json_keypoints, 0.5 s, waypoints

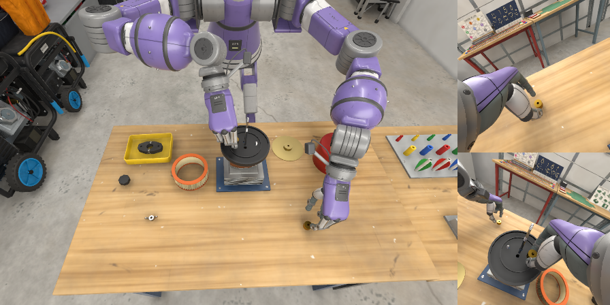R 572 -28 180, -1 21 -98, 100 0 -1, 9, tips 16 29 125, 15 63 126, 7 44 66, -10 42 58. L 739 175 55, 0 -21 -98, -100 -1 0, 20, tips 15 -23 124, 16 -71 125, 6 -44 75, -10 -40 66. Base. Camera 939 -57 631, -59 2 -81, 3 100 1
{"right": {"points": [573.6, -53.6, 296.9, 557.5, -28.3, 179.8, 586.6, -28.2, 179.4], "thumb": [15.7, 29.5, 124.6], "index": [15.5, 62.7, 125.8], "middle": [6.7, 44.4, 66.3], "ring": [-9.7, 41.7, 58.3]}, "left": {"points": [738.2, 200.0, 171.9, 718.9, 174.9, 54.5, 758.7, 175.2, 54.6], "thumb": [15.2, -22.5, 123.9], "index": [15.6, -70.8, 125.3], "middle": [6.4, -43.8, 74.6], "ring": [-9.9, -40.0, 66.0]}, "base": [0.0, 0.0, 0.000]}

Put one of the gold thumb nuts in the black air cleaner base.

{"right": {"points": [571.9, -52.4, 296.5, 554.6, -28.0, 179.0, 589.5, -27.8, 179.1], "thumb": [15.7, 26.0, 124.9], "index": [15.1, 66.7, 125.9], "middle": [6.7, 44.5, 66.6], "ring": [-9.7, 41.2, 59.5]}, "left": {"points": [738.4, 198.8, 172.1, 719.0, 175.0, 54.4, 758.5, 175.1, 54.5], "thumb": [15.4, -22.4, 123.9], "index": [15.5, -70.9, 125.3], "middle": [6.3, -44.2, 74.2], "ring": [-9.9, -40.0, 66.1]}, "base": [-0.1, 0.2, 0.000]}
